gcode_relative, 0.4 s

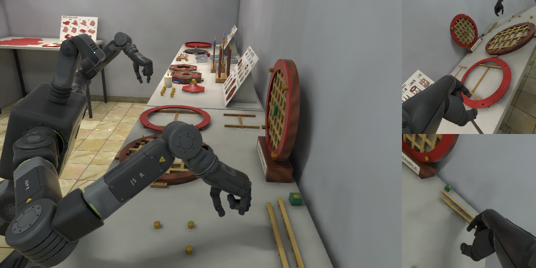R 599 -461 98, 7 -2 -100, 99 -11 7, 17, tips 15 24 124, 15 69 125, 6 43 74, -10 41 66, -21 39 59. L 397 474 155, 13 -11 -99, -76 63 -17, 15, tips 15 -26 124, 15 -69 125, 6 -43 74, -10 -40 66, -22 -39 59. Base. Camera 424 -994 547, 16 89 -42, 99 -16 4

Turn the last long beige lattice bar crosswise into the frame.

T1 G91 G1 X0.1 Y-0.8 Z-0.5 A0.0 B0.0 C0.0 S17.0
T2 G91 G1 X0.1 Y-0.8 Z0.4 A0.0 B0.0 C0.0 S15.4
M100 (base) -16.2 -90.0 12.1
